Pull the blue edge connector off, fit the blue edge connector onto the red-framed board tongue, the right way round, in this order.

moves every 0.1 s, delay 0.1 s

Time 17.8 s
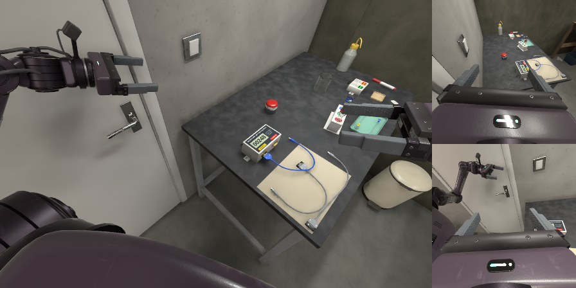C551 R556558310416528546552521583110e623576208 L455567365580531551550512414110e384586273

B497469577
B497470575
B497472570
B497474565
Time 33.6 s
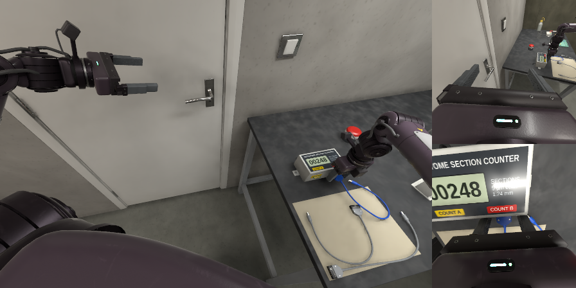C551 R617661337500600502598500522058e602571266 L454567365580531551550512414110e384586268

R501484492502500501500
R502478490507500502500
R502473489513500503500
R503472487515500503500
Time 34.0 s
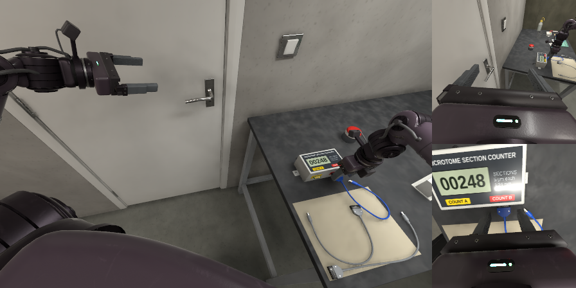C551 R618654334498599510598500522058e610570258 L454567364580531551550512414110e384586268

R503473487516501504500
R503474487517501505500
R502474486516500504500e515502450
R502477486513500503500e509502461
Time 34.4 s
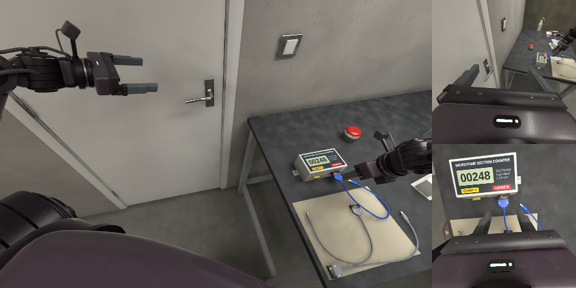C551 R619642329493594534598500521058e623569235 L454567365580531551550512414110e384586268

R502481488509500502500
R501489493505500502500
hold
hold
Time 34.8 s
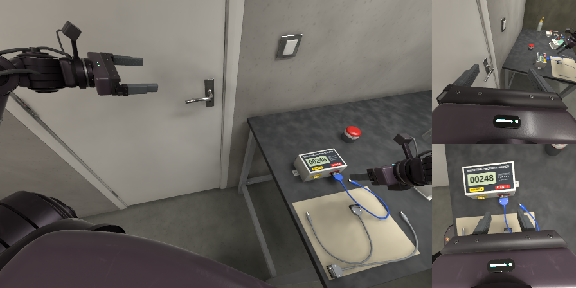C551 R620635325490589545598500521058e626568221 L454567365580531551550512414110e384586269

hold
hold
R500499498
R501499498
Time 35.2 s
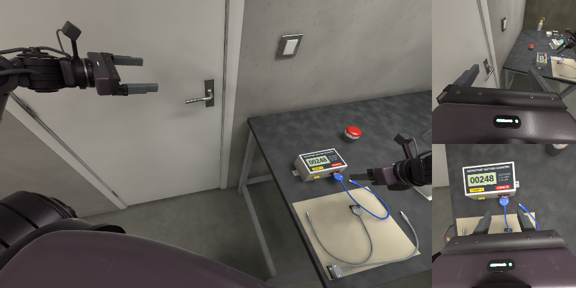C551 R619636325490589545598500521058e626568220 L454567365580531551550512414110e384586268

hold
hold
hold
hold
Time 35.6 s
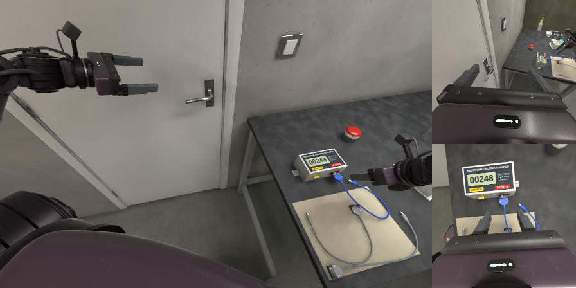C551 R620635325490589544598500521058e626568220 L454567365580531551550512414110e384586268

hold
hold
hold
hold
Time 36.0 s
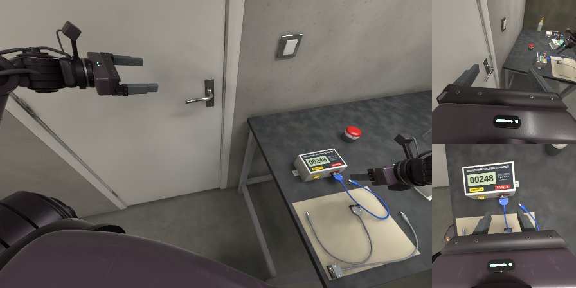C551 R620635325490589545598500521058e626568220 L454567365580531551550512414110e384586268

hold
